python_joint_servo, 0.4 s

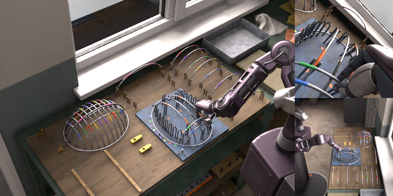R joints 123 8 -121 128 57 -65 121, 415 63 109, 9 3 -100, 98 19 9, 0, tips 12 30 105, 14 45 106, 5 37 56, -8 35 50, -18 34 45. Torso joints 614. Base. Camera -387 679 1269, 62 -29 -73, -40 -92 3
arm.servo_j([2.153, 0.141, -2.108, 2.238, 1.001, -1.139, 2.118])
arm.gripper.move(0.000)
arm.move_thumb(0.012, 0.030, 0.105)
arm.move_index(0.014, 0.045, 0.106)
arm.move_middle(0.005, 0.037, 0.056)
arm.move_ring(-0.008, 0.035, 0.050)
arm.move_little(-0.018, 0.034, 0.045)
torso.move(0.614)
base.move(0.000, 0.000, 0.000)

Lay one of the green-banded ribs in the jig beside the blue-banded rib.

arm.servo_j([2.188, 0.157, -2.085, 2.238, 1.049, -1.130, 2.083])
arm.gripper.move(0.008)
arm.move_thumb(0.012, 0.026, 0.105)
arm.move_index(0.013, 0.053, 0.106)
arm.move_middle(0.005, 0.038, 0.059)
arm.move_ring(-0.008, 0.033, 0.053)
arm.move_little(-0.018, 0.034, 0.046)
